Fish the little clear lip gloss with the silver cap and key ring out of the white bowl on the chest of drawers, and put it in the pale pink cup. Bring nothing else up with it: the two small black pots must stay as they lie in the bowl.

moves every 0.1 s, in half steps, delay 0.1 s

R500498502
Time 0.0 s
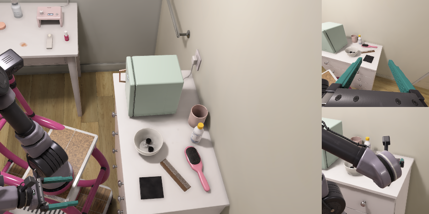C553 R459773353586540532536498407080e381721423

R504502508500500502500
R510508518498500504497
R519518536496502510500
R529526552496502516494
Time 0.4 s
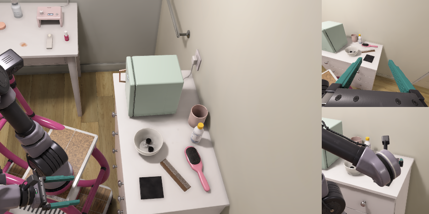C553 R461776356585543531535498407080e380722426

R541536567496502520500
R549542577494504524490
R553546583494504526500
R553546587494504526497
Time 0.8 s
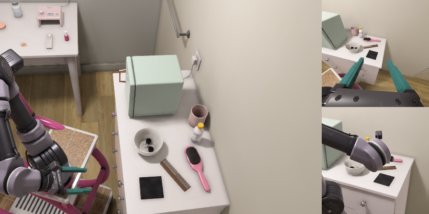C553 R471784371577558527533500406070e381725439

R553548587494504526500
R553548587492504526497
R553548585494502526500
R553546585494502526497
